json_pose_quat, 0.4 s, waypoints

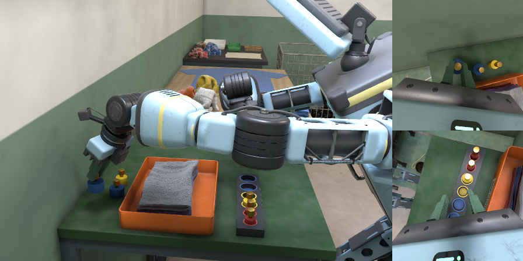R 382 117 112, -26 41 -88, 85 53 0, 46. L 759 248 104, 47 -17 -86, -34 -94 0, 17. Base. Camera 395 1073 530, 13 -93 -33, -99 -15 2
{"right": {"position": [0.382, 0.117, 0.112], "rotation": [0.217, -0.467, -0.849, -0.121], "gripper": 0.046}, "left": {"position": [0.759, 0.248, 0.104], "rotation": [0.044, 0.951, -0.167, 0.257], "gripper": 0.017}, "base": [0.000, 0.000, 0.000]}

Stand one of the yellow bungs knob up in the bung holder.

{"right": {"position": [0.376, 0.045, 0.121], "rotation": [0.191, -0.480, -0.849, -0.109]}, "left": {"position": [0.714, 0.234, 0.122], "rotation": [0.060, 0.937, -0.236, 0.251], "gripper": 0.000}}
